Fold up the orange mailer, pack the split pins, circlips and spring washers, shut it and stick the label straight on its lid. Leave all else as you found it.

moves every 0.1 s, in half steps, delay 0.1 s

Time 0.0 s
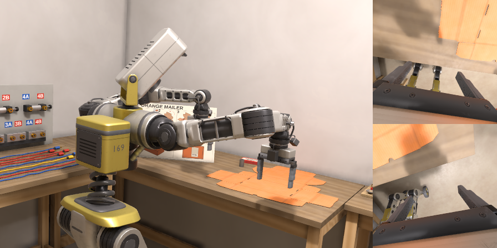C510 R585608591500600500575500434110e554545527 L520600674500600500575500434110e454550701

hold
R500494500 L500494500
R500482500e500482500 L500482500e500482500
R500468500e500466500 L500466500e500466500
R500462500e500460500 L500462500e500460500
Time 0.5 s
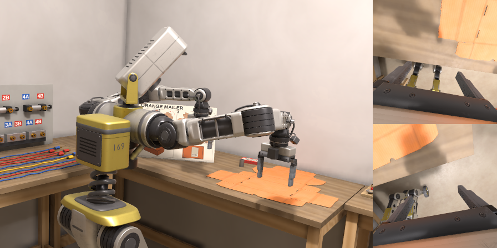C510 R586604591500600500575500434110e554542527 L520596674500600500575500434110e454546701

R500472500e500470500 L500472500e500470500
R500486500e500484500
R500498500 L500498500
hold
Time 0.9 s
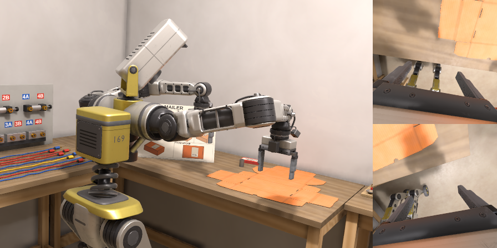C510 R585601591500600500575500434110e554538527 L520592674500600500575500434110e454542701

hold
hold
B500500498
B500500491
B500500481
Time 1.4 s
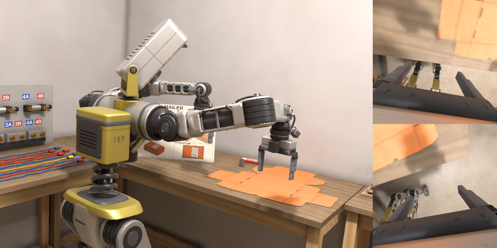C510 R585601591500600500575500434110e553538526 L521592673500600500575500434110e455542701

R500500497 B500500470
L502500499 B500500460
B500500451
B500500443
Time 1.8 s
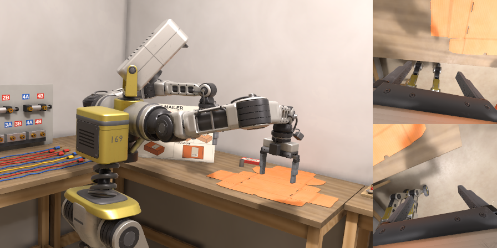C510 R584601577500600500568500427110e544538514 L528592666500600500568500427110e467542699

R499500498 B500500435
L500500497 B500500429
B500500425
B500500422
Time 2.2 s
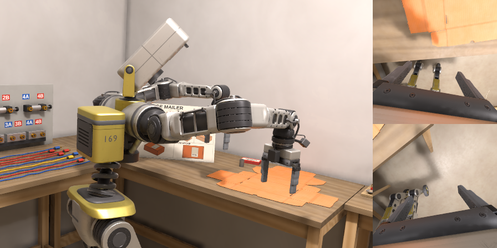C510 R578601550500600500553500415110e525538495 L540592648500600500552500415110e487542693

B500500419
B500500418
R500500497 B500500419
B500500421
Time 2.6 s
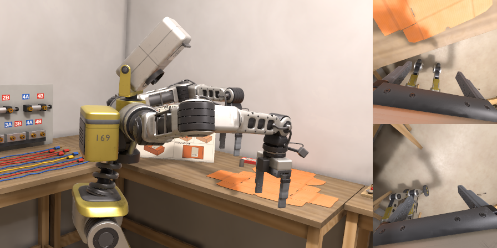C510 R563601520500600500531500405110e499538479 L550592624500600500531500405110e510542680

B500500424
B500500429
B500500434
R500500503 B500500441
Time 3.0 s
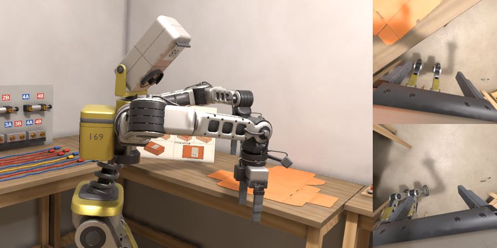C510 R543601495500600500509500400110e473538471 L553592600500600500509500400110e526542664

B500500449
R501498502 L501500502 B500500458
B500500468
B500500478
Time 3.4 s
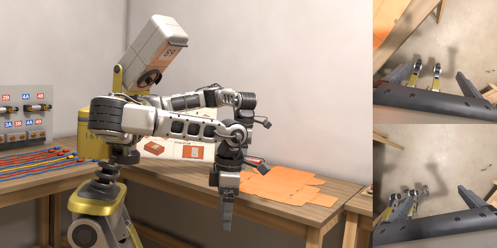C510 R528601483500600500495500400110e456538468 L553592585500600500494500400110e534542653

R501500502 L500500503 B500500488
B502500499
R501500502 B506500511
B514500524
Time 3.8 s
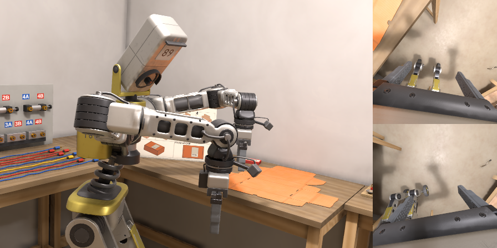C510 R525601481500600500492500400110e456538468 L553592582500600500492500400110e536542653

R504500502 B521501536
L504502502 B528501546
B534502556
L500500503 B539502564
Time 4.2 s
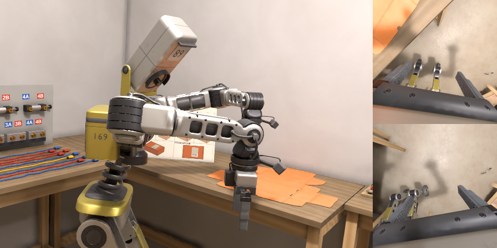C510 R548600491500600500504500400110e485538471 L564592594500600500503500400110e539542664

R504502502 B542503571
B545503575
L501500502 B547503578
B547503579
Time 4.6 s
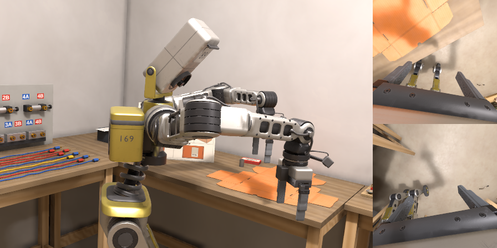C510 R587601515500600500525500403110e530537483 L579592620500600500525500403110e540542683

B546504578
B544504574
B540503568
B536502561
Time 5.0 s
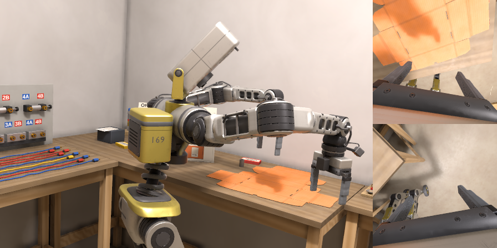C510 R621601550500600500546500411110e572537505 L590592651500600500546500411110e538542703

B531501553
R499498498 B525501543
B518501531
R498500497 L498498497 B511500519
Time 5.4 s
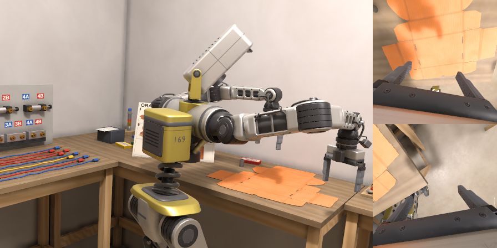C510 R638601576500600500559500419110e594537522 L593592671500600500558500419110e534542714

R498500497 L499498496
R499500496
hold
hold
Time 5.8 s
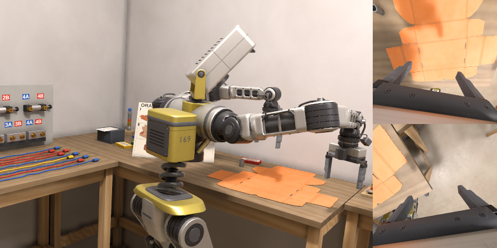C510 R640601579500600500560500420110e596538523 L593592673500600500560500420110e534542714

hold
hold
hold
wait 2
R497502500501498502500
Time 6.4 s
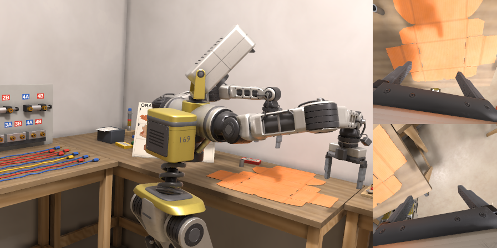C510 R640601580500600500560500420110e596538523 L593592674500600500560500420110e534542714

R492506499502496503500
R487508500505494504500
R484510502505492504500
R479514506506488505500
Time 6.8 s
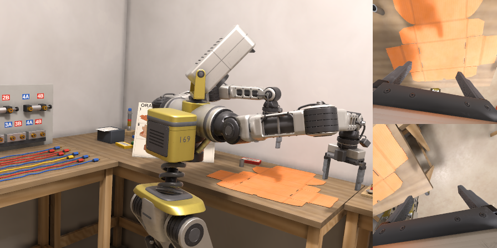C510 R638602580498600503564504423110e595541521 L593592674500600500560500420110e534542714

R475516510509486505500e496532488
R471518515511484507500e497540487
R469520522511480507500e501542492
R465520530512474506500e504544495
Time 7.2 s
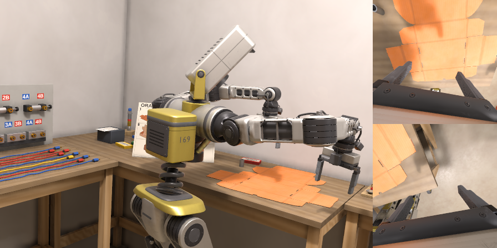C510 R632606583492599510572512432110e595548519 L593592674500600500560500420110e534542714

R461518538513470507500e508552497
R459516545515466506500e512550503
R454516551515462506500e515552509
R451510558515458503500e519550518 Le500502500
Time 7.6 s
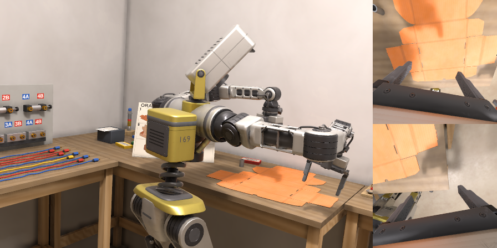C510 R623610592484597517586522454110e597559520 L593592674500600500560500420110e534542714

R450504562516456501500e525546526
R448498566513452497500e531540534
R445496563512448496500e534532540
R447490562511446494500e536522543
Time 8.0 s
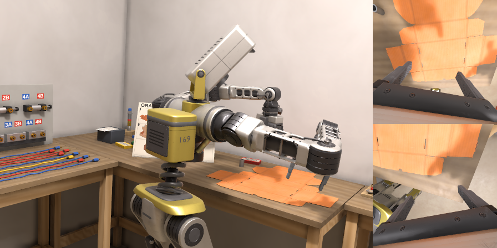C510 R612610606479596520597523489110e603568526 L593592674500600500560500420110e534542714

R446488557509446493500e537516547
R447486552507444489500e538508552
R450486544506444488500e535502551
R454484536503448485500e533490555
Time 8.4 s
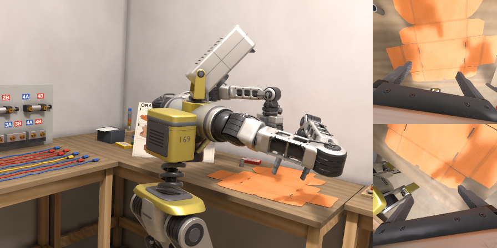C510 R601607617479596516594516530110e611570538 L593592674500600500560500420110e534542714

R459486529502450483500e530482548
R464486523499452483500e527476548
R469488516498456484500e522474548
R473490511496460482500e519470544
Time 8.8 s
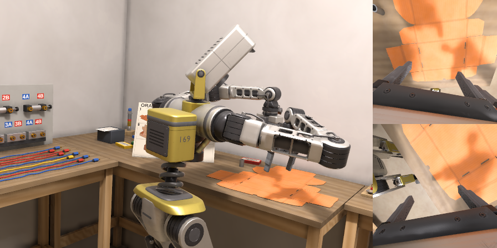C510 R592604622488599509576504564110e617565548 L593592674500600500560500420110e534542714

R479492506495464484500e517474538
R485492504496470485500e512470531
R488494501496474488500e507474528
R492494499496480488500e506476521
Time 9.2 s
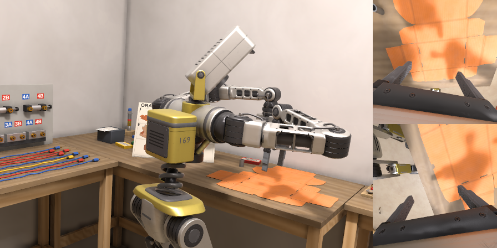C510 R589603623496600504562499578110e620559555 L593592674500600500560500420110e534542714

R494498499495484491500
R497498500496490495500
R499498498499494498500
hold
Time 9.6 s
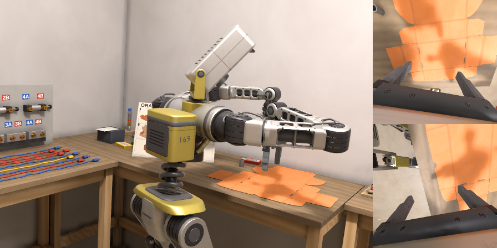C510 R589602623501600501555499583110e621558558 L593592674500600500560500420110e534542714

hold
hold
R493520501500502500473e499502506 L500526510492490506473
R487542500500502500460e501510504 L502554519485482514460
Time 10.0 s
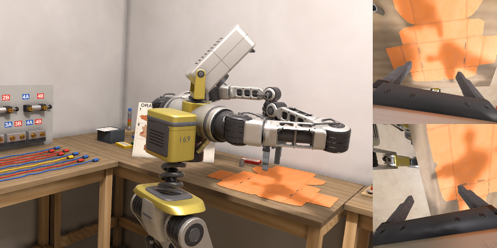C510 R587605622501600501556498583084e621558558 L593596675497600496564499423078e534544715

R486550501500500500460 L506566521482478516462
R487550500500500500460 L513562513482478516460
R486550498500500500468 L518558504484476515472
R484550499500500500469 L524556499484476515471
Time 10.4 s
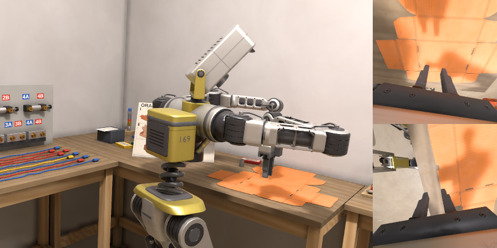C510 R585614623501600501556499583028e621562559 L596607677488598484575499433027e536554715

R484550499 L531554491482478516500
R486546498 L534550489484480515500
R492528499 L523530490491486507500
L508510497
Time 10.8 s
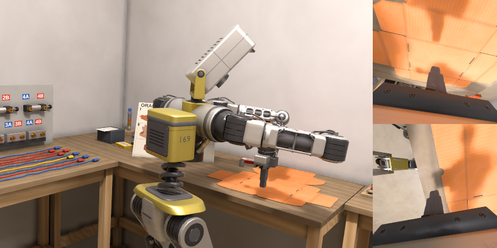C510 R582623622501600501556499583000e621567561 L602617675481594472583500445000e542562708

L500500500
hold
hold
hold
hold
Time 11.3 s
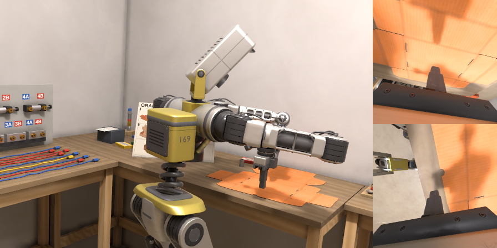C510 R582623622501600501556498583000e621567561 L602617675482594472584500445000e542562708

R501516504 L501518502500500500538
R502532509 L501536502500500500540
R501540512 L501546502498500501540
R500538510 L501544502500500500540
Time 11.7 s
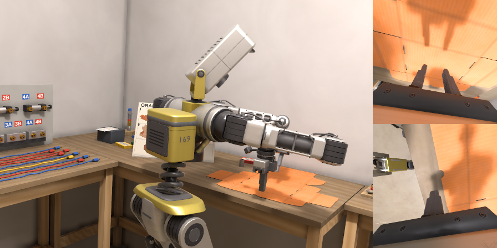C510 R582630624501600501556499583000e621570562 L602624676481594471584500445062e542565707

R501532507 L501546502500500500540
R501526507 L500546503500500500531
R502522506 L500550503
R503520508 L501548502
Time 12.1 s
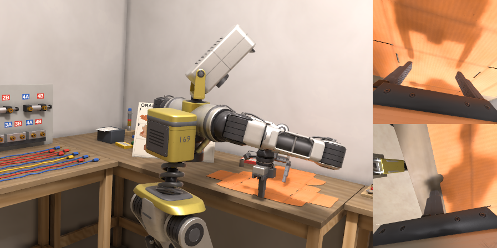C510 R583635626501600501556499583000e620574564 L602633676481594471584500445108e542570706

R507512512 L500532500
R511504517
R514498517502500499500
R510492513
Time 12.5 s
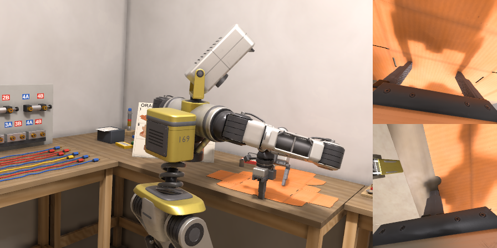C510 R584636627501600501555499583000e621574566 L602634676481594471584500445108e543571705

R507482509
R509472511
R512464516
R514458522
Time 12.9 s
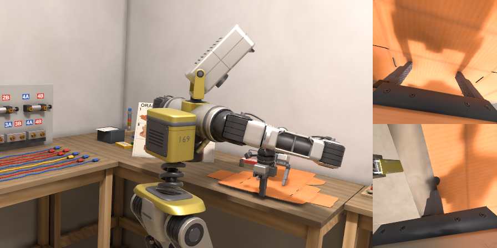C510 R584631628501600500555499583000e621572566 L602634676482594472584500445108e543571705

R519452531e506468518
R524452540
R531458549 L496522495498502501500
R536466556
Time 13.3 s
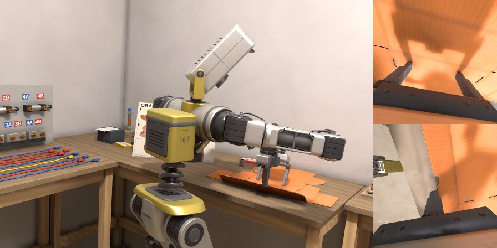C510 R588622633501600500555500583000e622566570 L602635677482594472584500446108e543571705

R544480562509500495500
R548498562514500492500
R550512555519500488500 L496522495
R551520549522502486500
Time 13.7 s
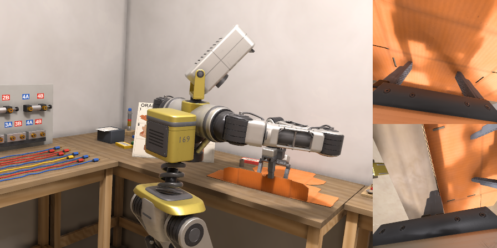C510 R596620645505600508555490583000e622566575 L602635677482594472584500446108e543571705

R549530540525502483500
R544532527523502484500
R525504490509512495500
R510470457493526508500
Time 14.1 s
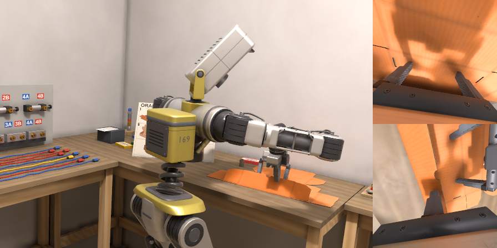C510 R603624649514597520556475579000e622569571 L602635677482594472584500446108e543571705

R503458439487532513500
R504466431485532514500
R507480424484532515500
R510492421484532515500
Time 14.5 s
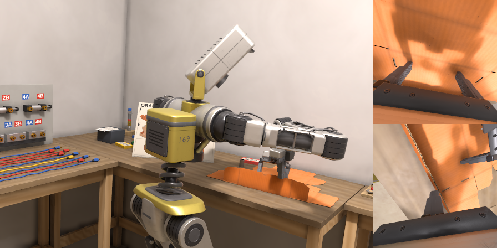C510 R604617635507599508575489565000e621565562 L602635677482594472584500446108e543571705

R513506426487532513500e486490440
R518516435490532510500
R523528449496534505500
R528536461503536500500
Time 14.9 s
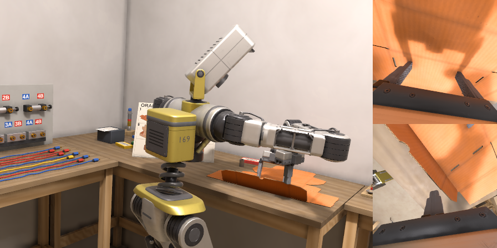C510 R607619621501600501589498546000e618564549 L602635677482594472584500446108e543571705

R529544475504536499500
R528548491504536499500
R526552508506536498500
R528548519506536498500
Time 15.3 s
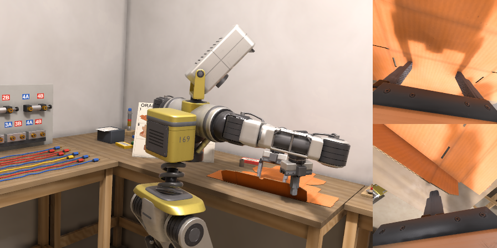C510 R613629618503600504598496520000e615567544 L602635677482594472584500446108e543571705

R543524532504534499500
R560496547503532500500
R556480563503532500500
R537478573504532499500e521496562
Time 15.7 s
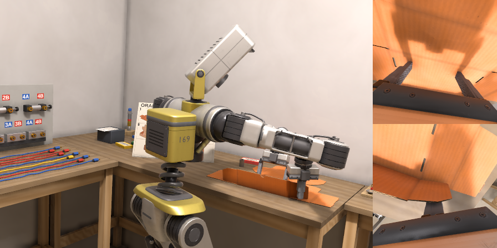C510 R623630628504600506600496495000e618569553 L602635677482594472584500446108e543571705

R507482578506530501500e518496569
R483488579506530501500
R459502568506530508500
R442516550507530512500
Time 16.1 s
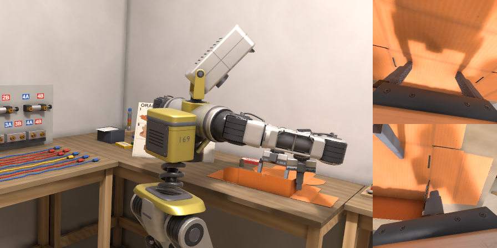C510 R619628644503600509595500470000e621570566 L602635677482594472584500446108e543571705

R435524528508532517500
R435526508506532518500
R441526490505530516500
R459520484501528512500 L495518496502502499500
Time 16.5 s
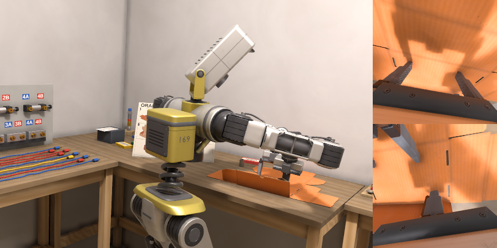C510 R607633646495599514587511452000e621575567 L602635677482594472584500446108e543571705

R512502503498518507500 L481498505512502493500
R566486527496506501500 L461478515522502486500
R597480531493500498500e507480535 L445480527526500482500
R606482522492500496500e507476538 L442500530523500484500
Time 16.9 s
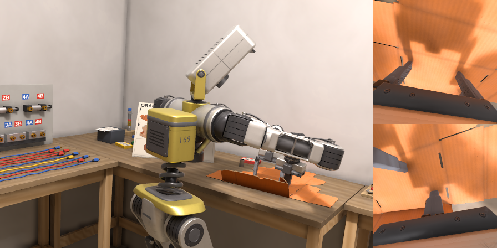C510 R617631649494599511583511445000e621574571 L595632680490598485584500445108e535565715

R608490512492500496500 L460526521513500490500
R609496504492500496500 L483538508
R610500501492500496500 L496528501e503508498
R606504506492498496500
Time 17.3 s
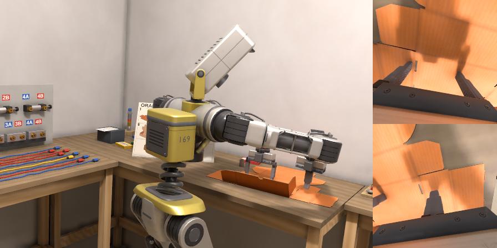C510 R640630650496600505583506444000e622571578 L590635682495600492584500445108e531565720

R590512531495498496500
R575516553495500496500
R547512547495500496500
R520506522
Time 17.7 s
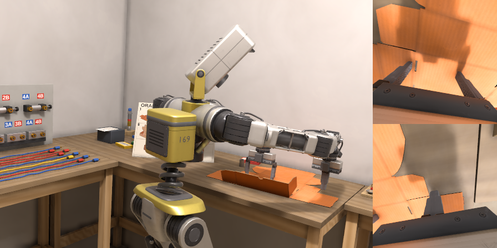C510 R655632658497600501583503444000e619571596 L590635682495600492584500445108e531564720

hold
hold
hold
hold
hold
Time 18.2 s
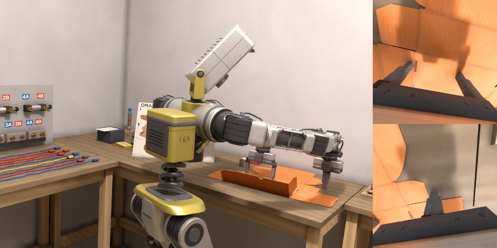C510 R656632658499600501583502445000e619571597 L590635682495600492584500445108e531564720

R501504502
hold
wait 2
R496518508
R490532513
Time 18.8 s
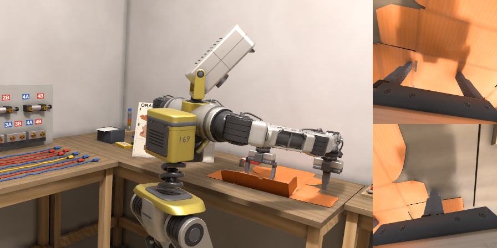C510 R656632659499600501583502444000e619572597 L590635682495600492584500445108e531564720

R485526514
R484508512
R487498510
R492490509
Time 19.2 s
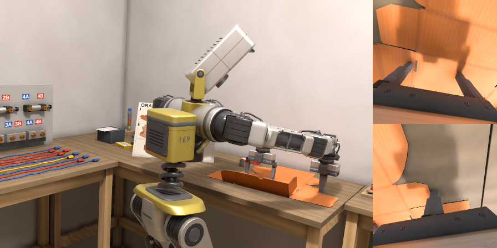C510 R653636660499600500583501444000e618573598 L590635682495600492584500445108e531564720

R490478510
R484466512
R476458518
R466456524e504474505
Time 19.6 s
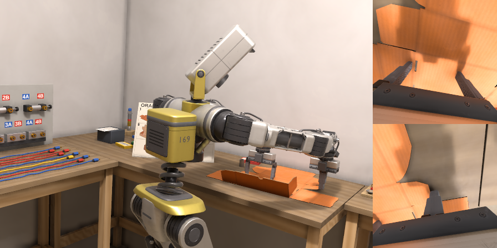C510 R652630661500600500583500444000e619570598 L590635682495600492584500445108e531564720

R453458534
R439464542 L499520498498502501500
R427484549507496512500
R428502548512498519500
